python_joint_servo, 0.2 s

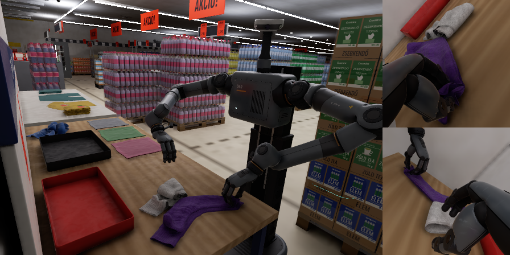R joints 35 70 -47 112 118 -41 -58, 508 -126 102, 7 33 -94, 18 92 34, 50, tips 17 13 123, 27 80 125, 6 80 125, -16 80 121. L joints 31 84 -86 134 -7 -39 84, 397 175 17, 4 -1 -100, -91 40 -4, 14, tips 18 -36 120, 25 -65 123, 6 -69 123, -14 -67 121. Torso joints 671. Base. Camera 1026 654 537, -61 -74 -29, -78 63 4
right.servo_j([0.604, 1.228, -0.824, 1.951, 2.053, -0.716, -1.004])
right.gripper.move(0.050)
right.move_thumb(0.017, 0.013, 0.123)
right.move_index(0.027, 0.080, 0.125)
right.move_middle(0.006, 0.080, 0.125)
right.move_ring(-0.016, 0.080, 0.121)
left.servo_j([0.550, 1.467, -1.499, 2.339, -0.118, -0.678, 1.462])
left.gripper.move(0.014)
left.move_thumb(0.018, -0.036, 0.120)
left.move_index(0.025, -0.065, 0.123)
left.move_middle(0.006, -0.069, 0.123)
left.move_ring(-0.014, -0.067, 0.121)
torso.move(0.671)
base.move(0.000, 0.000, 0.000)

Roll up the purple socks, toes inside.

right.move_index(0.026, 0.080, 0.125)
right.move_ring(-0.015, 0.080, 0.121)
left.servo_j([0.556, 1.461, -1.499, 2.332, -0.107, -0.677, 1.456])
left.gripper.move(0.008)
left.move_thumb(0.018, -0.040, 0.120)
left.move_index(0.025, -0.061, 0.123)
left.move_middle(0.006, -0.066, 0.123)
left.move_ring(-0.014, -0.064, 0.121)
